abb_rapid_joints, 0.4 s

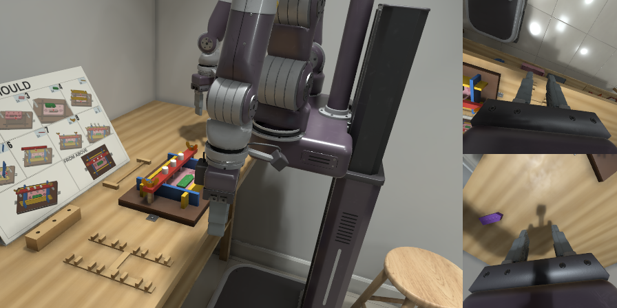R joints -10 9 36 110 0 25 41, 360 -135 120, -1 0 -100, 51 86 0, 47. L joints 82 2 38 123 4 18 -75, 100 436 122, 2 0 -100, -19 98 0, 29. Torso joints 689. Base. Camera -48 911 494, 25 -87 -43, -94 -32 9
T_ROB_R: MoveAbsJ [-10.0,9.2,36.3,110.2,0.3,24.7,40.5], vmax, fine, tool0;
T_ROB_R: g_MoveTo 46.9;
T_ROB_L: MoveAbsJ [81.9,1.5,37.6,122.7,3.6,18.0,-74.6], vmax, fine, tool0;
T_ROB_L: g_MoveTo 29.1;
Set_torso [688.9];
Set_base [0.0,0.0,0.0];

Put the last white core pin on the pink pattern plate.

T_ROB_R: MoveAbsJ [-10.1,9.2,36.3,110.2,0.1,24.7,40.7], vmax, fine, tool0;
T_ROB_L: MoveAbsJ [90.5,2.7,36.7,121.0,0.1,19.4,-80.0], vmax, fine, tool0;
Set_base [0.1,-0.1,0.0];
